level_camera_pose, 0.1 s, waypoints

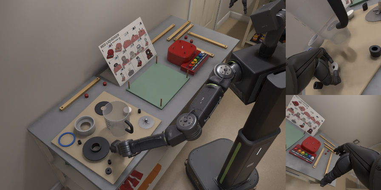R 541 765 1359, 0 100 0, -69 0 72, 81, tips 13 -10 103, 18 89 104, 3 90 105, -11 90 102, -24 88 86. L -138 1184 671, 0 100 0, 65 0 -76, 15, tips 14 -20 91, 14 -57 92, 5 -37 55, -8 -34 50, -18 -34 45. Base. Camera 2051, -1 74 67, 100 1 0
R635691590500600500431500572081t500500500i500500500m500500500r500500500l500500500 L466796418500600500565500424015t500500500i500500500m500500500r500500500l500500500 B500500500

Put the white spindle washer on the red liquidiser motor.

L465795418500600500565500424000t500498499i500506498m500499499l500499499
